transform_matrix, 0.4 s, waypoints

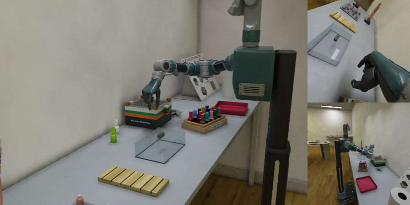R 516 -10 1047, -1 0 -100, 28 96 0, 27, tips 15 17 124, 15 76 126, 7 44 74, -10 41 66, -21 39 60. Base. Camera -6 1419 1488, 33 -91 -27, -94 -34 -2
matrix: -0.959 0.283 -0.009 0.516 0.283 0.959 0.000 -0.010 0.009 -0.002 -1.000 1.047; gripper: 0.027; thumb: 0.015 0.017 0.124; index: 0.015 0.076 0.126; middle: 0.007 0.044 0.074; ring: -0.010 0.041 0.066; little: -0.021 0.039 0.060
base: 0.000 0.000 0.000

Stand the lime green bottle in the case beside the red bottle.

matrix: -0.884 0.468 -0.007 0.630 0.468 0.884 -0.002 0.095 0.005 -0.005 -1.000 1.046; gripper: 0.028; index: 0.015 0.075 0.126; little: -0.022 0.039 0.059
